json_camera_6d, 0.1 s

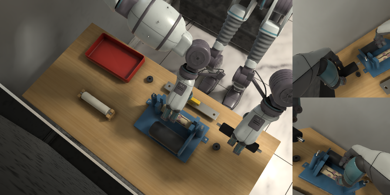R 117 53 1096, 0 46 89, -61 70 -37, 41, tips 22 27 154, 30 89 155, 6 89 155. L 314 133 976, 7 38 92, 60 -75 27, 28, tips 21 -33 153, 30 -81 154, 5 -82 154. Base. Camera 1142, -7 -38 -92
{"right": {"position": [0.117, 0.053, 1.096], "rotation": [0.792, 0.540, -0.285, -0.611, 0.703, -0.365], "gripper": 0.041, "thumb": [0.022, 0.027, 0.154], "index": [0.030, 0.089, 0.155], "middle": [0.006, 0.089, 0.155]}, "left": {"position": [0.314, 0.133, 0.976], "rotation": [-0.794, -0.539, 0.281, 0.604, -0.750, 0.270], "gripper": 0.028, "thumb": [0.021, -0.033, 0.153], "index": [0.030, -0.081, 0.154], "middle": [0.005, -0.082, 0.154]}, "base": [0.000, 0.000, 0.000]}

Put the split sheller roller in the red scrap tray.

{"right": {"position": [0.119, 0.065, 1.124], "rotation": [0.792, 0.540, -0.286, -0.611, 0.702, -0.367], "gripper": 0.041, "thumb": [0.021, 0.027, 0.154], "index": [0.030, 0.088, 0.154], "middle": [0.006, 0.089, 0.155]}, "left": {"position": [0.314, 0.133, 0.975], "rotation": [-0.794, -0.539, 0.280, 0.604, -0.750, 0.270], "gripper": 0.013, "thumb": [0.022, -0.052, 0.148], "index": [0.030, -0.072, 0.151], "middle": [0.006, -0.075, 0.152]}, "base": [0.000, 0.000, 0.000]}
